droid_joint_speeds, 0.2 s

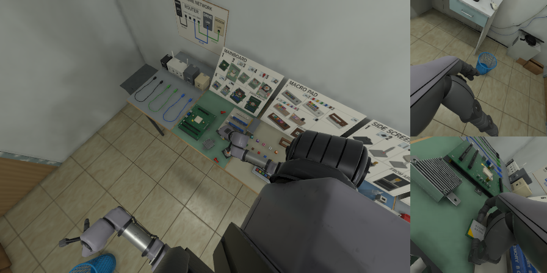R joints -31 14 99 -16 -35 30, 290 -395 2, 0 -17 -99, 98 -20 3, 20, tips 15 21 109, 23 68 110, 5 44 68, -11 40 60, -27 38 54. L joints 5 2 94 -35 -81 149, 501 404 166, 75 17 -65, 52 -75 41, 96, tips 15 12 123, 26 -105 124, 5 -106 125, -16 -106 122, -40 -102 103. Torso joints 588. Base. Camera 193 -45 875, 21 -29 -93, -81 -59 0

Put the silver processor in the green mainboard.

[-0.04, 0.02, 0.13, 0.03, -0.09, -0.02, 0.95, 0.000, 0.000, 0.000, 0.000, 0.000, 0.000, 0.000, 0.000, -0.010, 0.000, 0.005, -0.010, 0.000, 0.005, -0.010, 0.00, 0.00, 0.00, 0.00, 0.00, 0.00, 0.00, 0.000, 0.000, 0.000, 0.000, 0.000, 0.000, 0.000, 0.000, 0.000, 0.000, 0.000, 0.000, 0.000, 0.000, 0.000, 0.000, 0.000, 0.000, 0.00]
